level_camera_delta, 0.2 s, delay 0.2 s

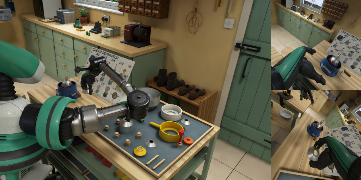R -241 581 1116, -1 100 -1, -59 0 81, 52, tips 15 13 125, 24 81 126, 6 81 125, -10 41 61, -22 40 55. L -607 567 1259, 81 57 11, 14 -1 -99, 96, tips 15 12 123, 23 -106 124, 6 -106 125, -10 -40 66, -21 -39 60. Base. Camera 738, 2 45 89, 100 -5 0

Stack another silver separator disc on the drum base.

R437478576500518499485t500504500i500498500m500498499r500500500l500500500 L500500500t500500500i499500500m500500500r500500500l501500500 B500500500
